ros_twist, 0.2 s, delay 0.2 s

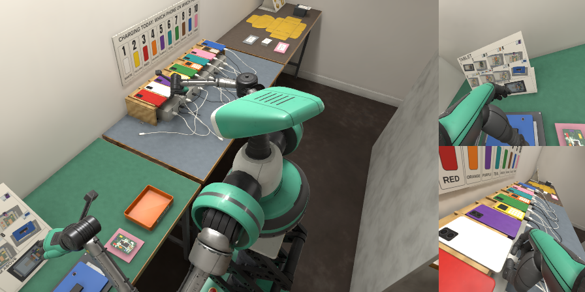R 658 -444 114, 35 -1 -94, 6 -100 3, 2, tips 20 34 106, 19 57 107, 7 45 62, -10 43 56, -22 42 51. L 434 428 204, 7 -16 -98, -91 -42 0, 96, tips 15 12 123, 21 -106 124, 4 -106 125, -13 -107 122, -28 -104 102. Base. Camera -68 575 1014, 27 -64 -72, -89 -45 6

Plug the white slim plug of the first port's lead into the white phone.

right_twist: {linear: {x: -0.009, y: -0.005, z: 0.002}, angular: {x: 0.00, y: 0.00, z: 0.00}}
right_gripper: {position: 0.005}
right_thumb: {thumb_x: -0.003, thumb_y: -0.023, thumb_z: 0.007}
right_index: {index_x: -0.006, index_y: 0.018, index_z: 0.007}
right_middle: {middle_x: 0.000, middle_y: 0.000, middle_z: 0.000}
right_ring: {ring_x: 0.000, ring_y: 0.000, ring_z: 0.000}
right_little: {little_x: 0.000, little_y: 0.000, little_z: 0.000}
left_twist: {linear: {x: 0.000, y: 0.000, z: 0.000}, angular: {x: 0.00, y: 0.00, z: 0.00}}
left_gripper: {position: 0.096}
left_thumb: {thumb_x: 0.000, thumb_y: 0.000, thumb_z: 0.000}
left_index: {index_x: 0.000, index_y: 0.000, index_z: 0.000}
left_middle: {middle_x: 0.000, middle_y: 0.000, middle_z: 0.000}
left_ring: {ring_x: 0.000, ring_y: 0.000, ring_z: 0.000}
left_little: {little_x: 0.000, little_y: 0.000, little_z: 0.000}
cmd_vel: {linear: {x: 0.001, y: 0.000}, angular: {z: 0.00}}
